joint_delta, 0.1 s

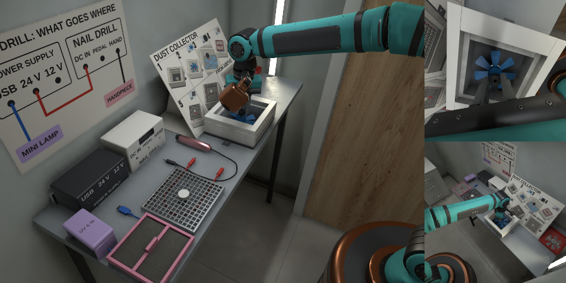R joints 24 8 100 0 72 -127, 668 -272 68, -1 0 -100, -97 -23 0, 23. Camera 564 585 621, 18 -76 -63, -97 -23 -1

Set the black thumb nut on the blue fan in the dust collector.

R500501502500498500477
